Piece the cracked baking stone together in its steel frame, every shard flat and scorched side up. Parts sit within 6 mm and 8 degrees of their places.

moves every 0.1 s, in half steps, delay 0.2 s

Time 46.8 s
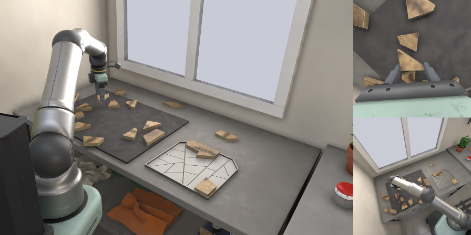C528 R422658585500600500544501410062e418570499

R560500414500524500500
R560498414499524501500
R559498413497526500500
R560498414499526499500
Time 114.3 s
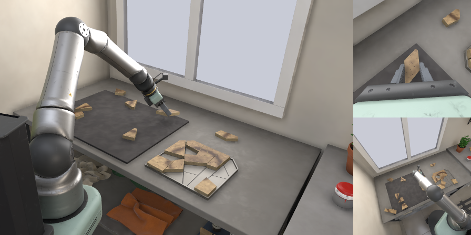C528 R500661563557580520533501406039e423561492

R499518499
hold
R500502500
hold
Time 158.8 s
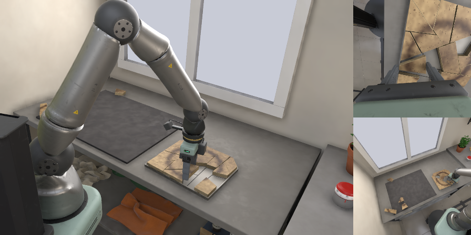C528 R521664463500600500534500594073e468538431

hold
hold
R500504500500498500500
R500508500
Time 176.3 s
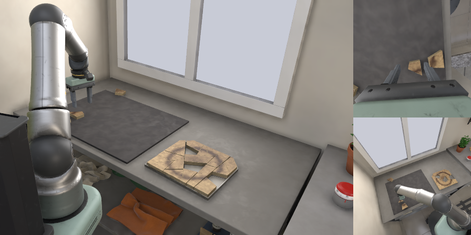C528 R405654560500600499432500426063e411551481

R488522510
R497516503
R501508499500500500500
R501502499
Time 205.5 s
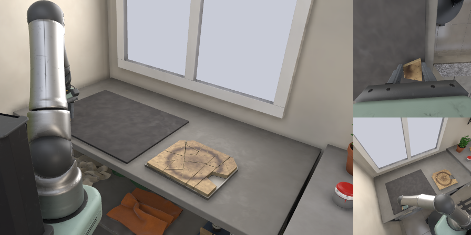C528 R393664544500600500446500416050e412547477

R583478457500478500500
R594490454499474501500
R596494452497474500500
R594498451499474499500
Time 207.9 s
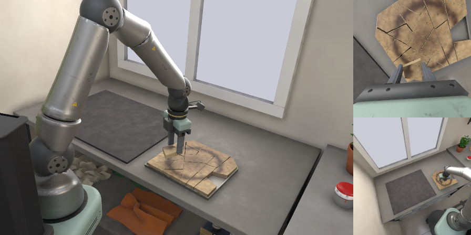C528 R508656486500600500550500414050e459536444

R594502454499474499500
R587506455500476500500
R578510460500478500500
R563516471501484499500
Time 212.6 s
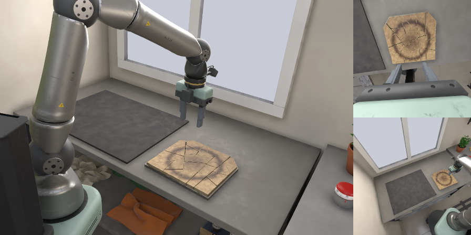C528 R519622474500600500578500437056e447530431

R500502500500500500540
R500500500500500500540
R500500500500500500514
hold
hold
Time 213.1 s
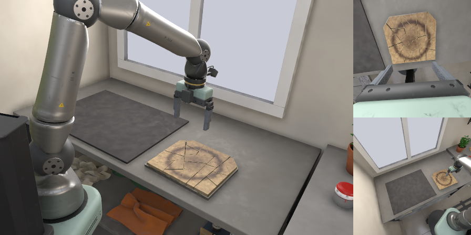C528 R519623474500600500578500437108e447530431

hold
hold
hold
hold
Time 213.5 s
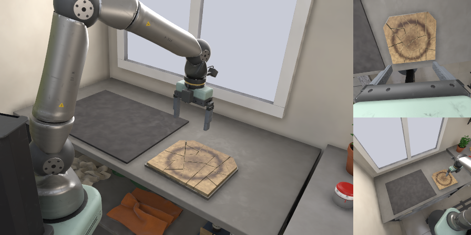C528 R519623474500600500578500437110e447530431

hold
hold
hold
hold
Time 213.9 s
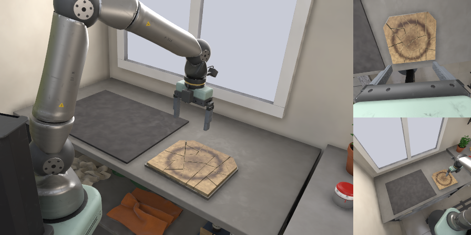C528 R519623474500600500578500437110e447530431

done
